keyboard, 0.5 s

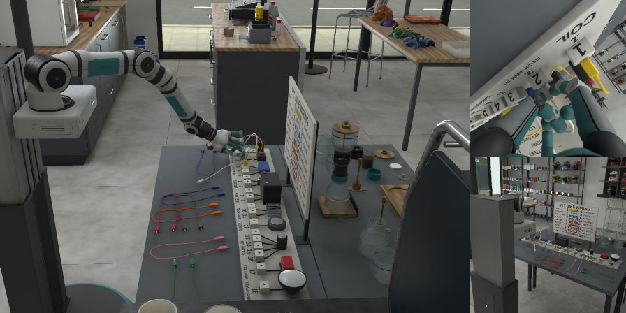R 51 970 2039, 84 54 5, 54 -84 2, 38, tips 0 28 99, 11 2 141, 16 21 108, -16 21 108, -12 3 141. Base. Camera 1022, 1 44 90, 100 -2 0

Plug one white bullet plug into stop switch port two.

> f2 w1 e7
